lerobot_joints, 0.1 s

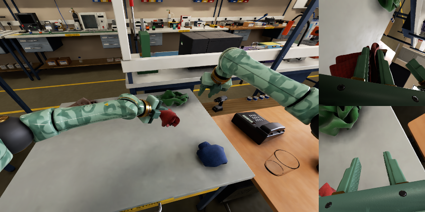R joints 87 41 -65 84 97 -100 79, 652 -248 983, 41 8 -91, -13 -98 -14, 40. L joints 86 25 -89 93 63 -38 127, 600 -48 928, 48 -67 -57, 32 -47 82, 11. Torso joints 272. Base. Head -3 40. Camera 178 -4 1316, 76 -4 -64, -5 -100 0
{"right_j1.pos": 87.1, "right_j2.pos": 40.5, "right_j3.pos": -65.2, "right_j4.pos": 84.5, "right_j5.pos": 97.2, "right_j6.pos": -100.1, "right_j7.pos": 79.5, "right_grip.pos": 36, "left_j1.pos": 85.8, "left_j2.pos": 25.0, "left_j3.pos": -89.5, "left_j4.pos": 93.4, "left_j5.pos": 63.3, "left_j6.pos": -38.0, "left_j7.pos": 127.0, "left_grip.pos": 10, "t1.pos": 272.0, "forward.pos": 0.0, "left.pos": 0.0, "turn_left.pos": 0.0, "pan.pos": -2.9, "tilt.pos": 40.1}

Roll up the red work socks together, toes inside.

{"right_j1.pos": 87.2, "right_j2.pos": 40.6, "right_j3.pos": -65.2, "right_j4.pos": 84.6, "right_j5.pos": 97.3, "right_j6.pos": -100.2, "right_j7.pos": 79.6, "right_grip.pos": 36, "left_j1.pos": 85.9, "left_j2.pos": 25.1, "left_j3.pos": -89.5, "left_j4.pos": 93.5, "left_j5.pos": 63.4, "left_j6.pos": -38.1, "left_j7.pos": 127.0, "left_grip.pos": 7, "t1.pos": 272.0, "forward.pos": 1.6, "left.pos": -6.3, "turn_left.pos": 0.1, "pan.pos": -2.9, "tilt.pos": 40.1}
